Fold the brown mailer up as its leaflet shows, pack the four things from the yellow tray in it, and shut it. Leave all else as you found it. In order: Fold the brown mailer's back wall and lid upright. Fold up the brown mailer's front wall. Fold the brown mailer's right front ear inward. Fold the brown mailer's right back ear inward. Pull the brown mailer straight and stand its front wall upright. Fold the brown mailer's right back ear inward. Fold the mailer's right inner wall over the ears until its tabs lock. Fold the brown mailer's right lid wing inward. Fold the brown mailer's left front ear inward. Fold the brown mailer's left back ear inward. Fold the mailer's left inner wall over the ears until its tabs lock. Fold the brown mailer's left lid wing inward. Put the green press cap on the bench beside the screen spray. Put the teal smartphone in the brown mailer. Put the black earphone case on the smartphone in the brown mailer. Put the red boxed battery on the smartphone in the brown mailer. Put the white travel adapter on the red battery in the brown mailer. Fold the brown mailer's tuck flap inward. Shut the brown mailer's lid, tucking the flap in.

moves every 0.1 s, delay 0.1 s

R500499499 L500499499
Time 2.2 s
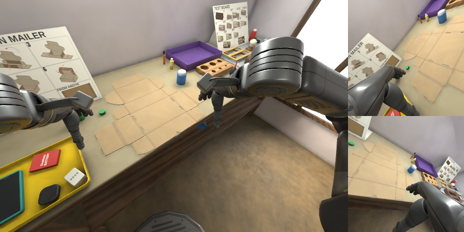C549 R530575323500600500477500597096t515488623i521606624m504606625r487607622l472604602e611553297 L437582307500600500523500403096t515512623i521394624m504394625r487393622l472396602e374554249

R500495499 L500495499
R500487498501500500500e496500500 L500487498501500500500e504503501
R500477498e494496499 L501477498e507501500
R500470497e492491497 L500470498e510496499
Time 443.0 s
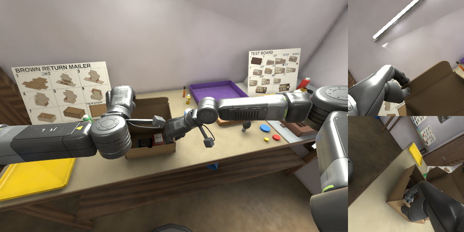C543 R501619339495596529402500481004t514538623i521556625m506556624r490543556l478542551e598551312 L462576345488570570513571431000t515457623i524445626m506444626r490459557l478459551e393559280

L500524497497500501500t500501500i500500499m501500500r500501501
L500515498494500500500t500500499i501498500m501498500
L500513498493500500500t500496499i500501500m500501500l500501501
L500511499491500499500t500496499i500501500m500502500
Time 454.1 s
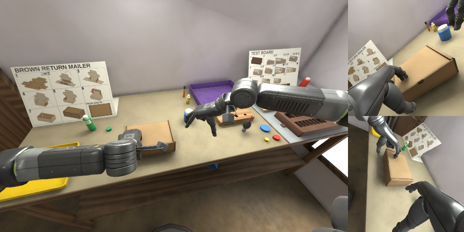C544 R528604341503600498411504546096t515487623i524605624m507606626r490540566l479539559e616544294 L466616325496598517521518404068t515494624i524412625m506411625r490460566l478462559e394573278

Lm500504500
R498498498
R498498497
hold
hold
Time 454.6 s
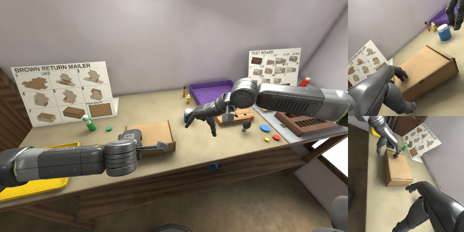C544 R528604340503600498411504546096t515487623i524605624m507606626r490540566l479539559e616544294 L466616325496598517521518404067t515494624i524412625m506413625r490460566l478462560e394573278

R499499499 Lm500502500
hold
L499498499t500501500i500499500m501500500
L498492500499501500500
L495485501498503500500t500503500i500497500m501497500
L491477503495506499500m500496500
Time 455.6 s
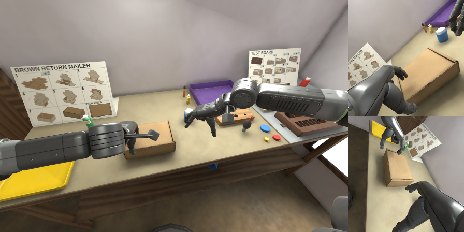C544 R528604341503600498411504546096t515487623i524605624m507606626r490540566l479539559e616544294 L461607326498600509511509401074t515498625i524409625m507409626r490460566l478462560e389566275

L464488495495518500500t500503500i500497500m500497500
L460493493496520500500t500505500i500495500m500495500e467489457
L460495492496521500500t500503500i500497500m500497500
L460497491496521500500t500505500i500495500m500495500
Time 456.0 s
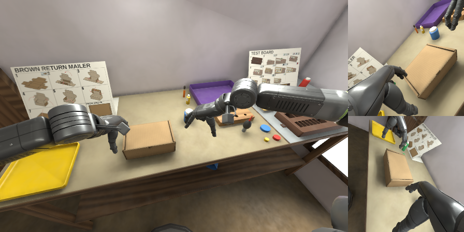C544 R528604340503600498411504546096t515487623i524605624m507606626r490540566l479539559e616544294 L447602325499600500485500401086t515504625i524403625m507403626r490460566l478462560e374560257

L463499490497521500500t500503500i500498500
L465502489498521500500t500504499i500497500m500494499
L466503488499521500500i500497500m500497500
L467504487500521501500t500504499i500495499m500495500
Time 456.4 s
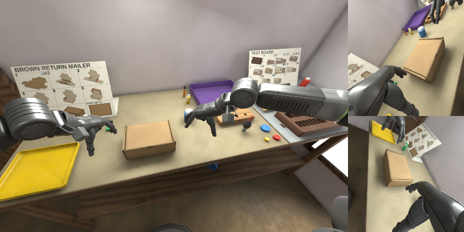C544 R528603340503600498411504546096t515487623i524605624m507606626r490540566l479539559e616544294 L434602322499600497461497408094t515508624i524399625m507399625r490460566l478462560e369559246

L469504487500520501500t500504499
L480502491500514500500
L491500496
hold
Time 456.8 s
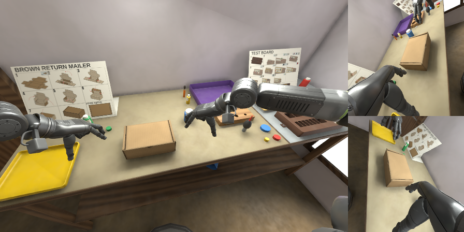C544 R528603340503600498411504546096t515487623i524605624m507606626r490540566l479539559e616544294 L423603318498600497440496420096t515512623i524395625m507394625r490460566l478462560e366560236

hold
hold
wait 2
L501500499
hold
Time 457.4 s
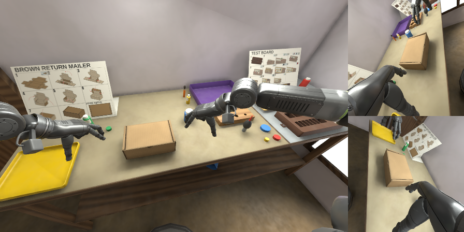C544 R528603340503600498411504546096t515487623i524605624m507606626r490540566l479539559e616544294 L423603317498600497439496421096t515513623i524395625m507394625r490460566l478462560e366560236

hold
hold
hold
hold
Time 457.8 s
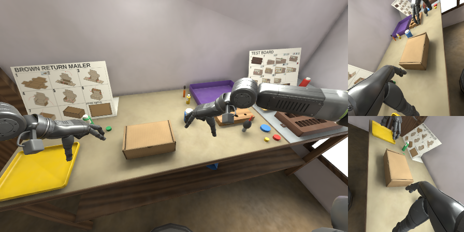C544 R528603340503600498411504546096t515487623i524605624m507606626r490540566l479539559e616544294 L423603317498600497439496421096t515513623i524395625m507394625r490460566l478462560e366560236

hold
hold
hold
hold
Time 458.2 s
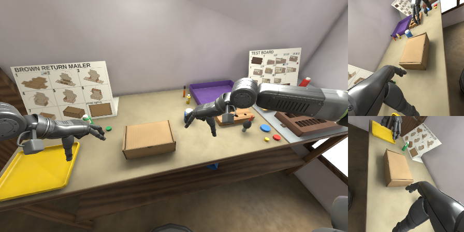C544 R528603340503600498411504546096t515487623i524605624m507606626r490540566l479539559e616544294 L423603317498600497439496421096t515513623i524395625m507394625r490460566l478462560e366560236

done
